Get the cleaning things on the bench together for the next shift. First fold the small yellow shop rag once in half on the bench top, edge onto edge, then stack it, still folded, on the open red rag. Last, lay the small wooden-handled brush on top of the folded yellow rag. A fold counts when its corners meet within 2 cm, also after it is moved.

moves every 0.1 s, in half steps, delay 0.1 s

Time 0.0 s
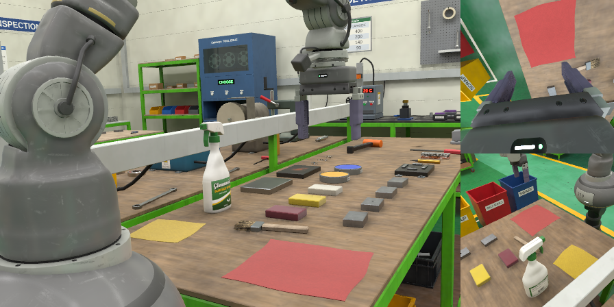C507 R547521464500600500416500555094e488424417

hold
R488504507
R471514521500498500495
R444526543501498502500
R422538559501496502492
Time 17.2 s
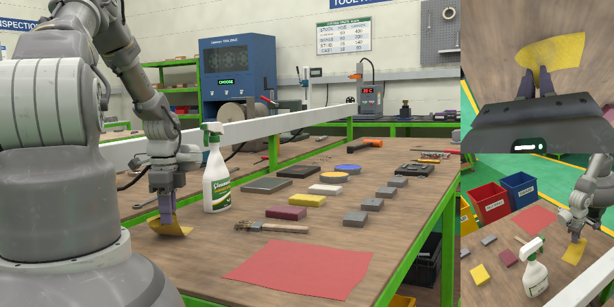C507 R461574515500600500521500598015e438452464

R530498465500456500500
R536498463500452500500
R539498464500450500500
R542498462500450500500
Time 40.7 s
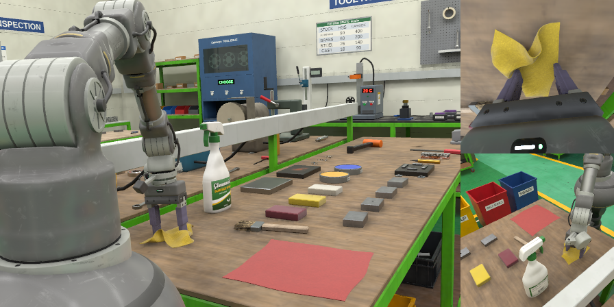C507 R459585526506600498406506534064e451464470

R500492500500502500500
R497486499500504500495
R491486501500510500500
R485490502501518502490
R478496507502522503493
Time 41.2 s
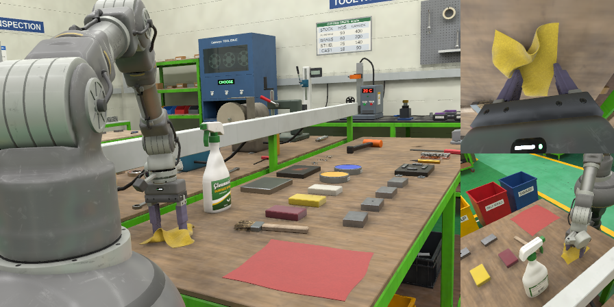C507 R459584526505600498407506537055e450463470

R478498509503524505500
R481500507502522506500
R487500506500516504500
R492500503501510502500
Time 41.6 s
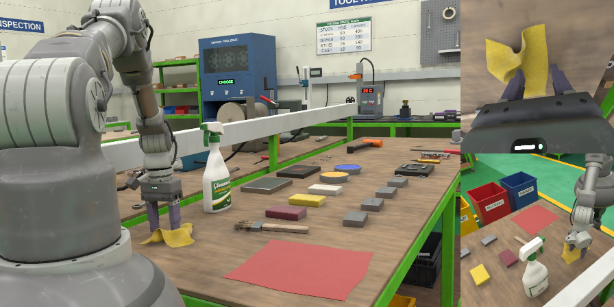C507 R455583527502600498413503549054e449464470

hold
hold
hold
hold
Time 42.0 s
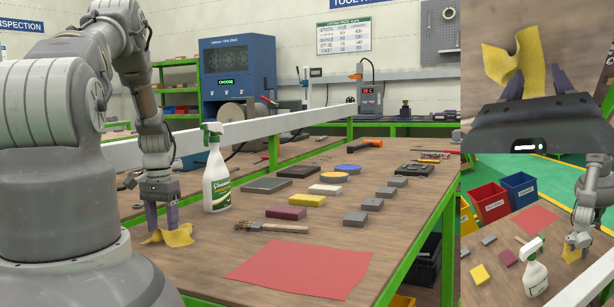C507 R454584527502600499414502552057e449464470

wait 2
R502504499
R503510498501500502500
R503514498
R503514498
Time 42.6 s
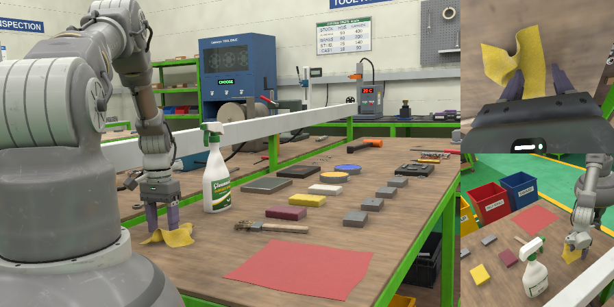C507 R455585527501600499414502552057e449464470

R502510499
R500508500
R500508500
hold
hold
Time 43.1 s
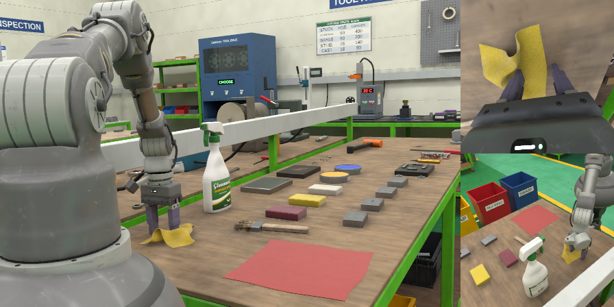C507 R455586527502600499414502552057e449465470

hold
hold
R500506500498500501500
R500506500497500499490
hold
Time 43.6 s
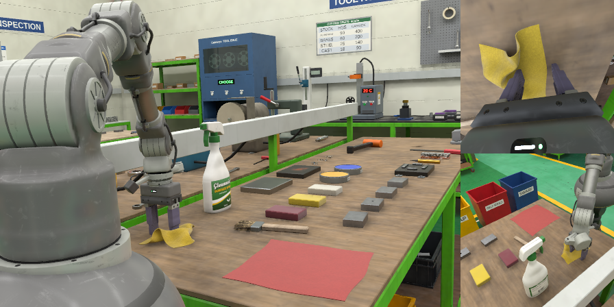C507 R455586527502600499414503552057e449465471

R502504499497500499480
hold
R501504497497500499490
R501506497497500495490
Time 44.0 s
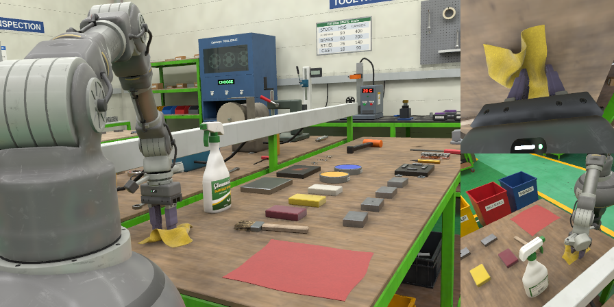C507 R456586527503600497415504552033e448466471

R501506497496500493490
R501506497496500493490
R501506497495500496490
R503506498496500498491
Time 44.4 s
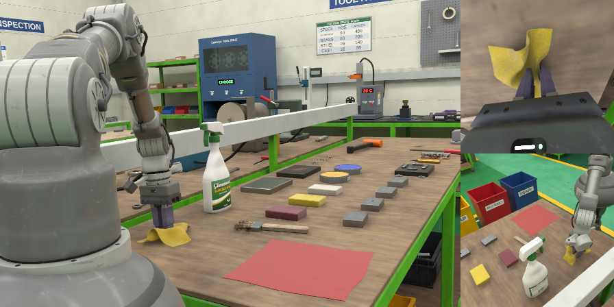C507 R456586527507600495415509552014e446466471

R503506498497500499493
hold
R502506496
hold
